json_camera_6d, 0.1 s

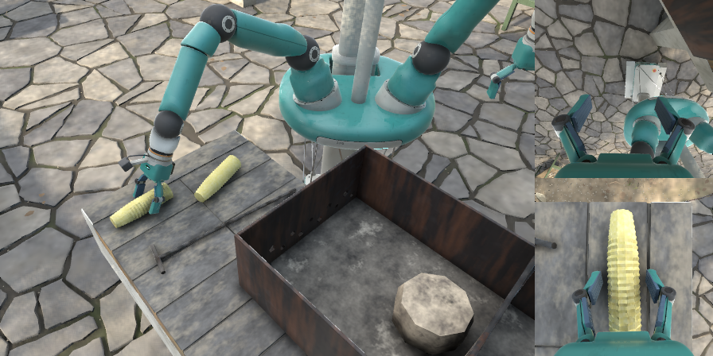R -329 66 1134, -35 86 37, -69 -51 52, 70. L 566 -185 953, 1 71 70, -100 -5 6, 96. Camera 864, -1 -71 -70
{"right": {"position": [-0.329, 0.066, 1.134], "rotation": [-0.634, 0.069, -0.770, -0.688, -0.505, 0.521], "gripper": 0.070}, "left": {"position": [0.566, -0.185, 0.953], "rotation": [-0.079, 0.701, -0.708, -0.997, -0.048, 0.063], "gripper": 0.096}}

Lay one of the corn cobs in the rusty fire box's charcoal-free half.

{"right": {"position": [-0.329, 0.066, 1.133], "rotation": [-0.634, 0.068, -0.770, -0.687, -0.506, 0.521], "gripper": 0.039}, "left": {"position": [0.566, -0.185, 0.953], "rotation": [-0.079, 0.701, -0.709, -0.997, -0.048, 0.063], "gripper": 0.096}}
